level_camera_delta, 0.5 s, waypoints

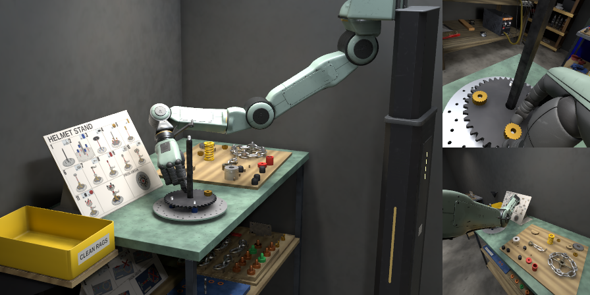R -121 699 2005, 34 94 -5, -5 -3 -100, 10, tips 18 35 149, 21 75 149, 8 52 87, -14 49 77. Camera 763, 0 27 96, 100 0 0

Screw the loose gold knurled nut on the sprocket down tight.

R500500502499555501490t504522493i502482494m500500492r500501494
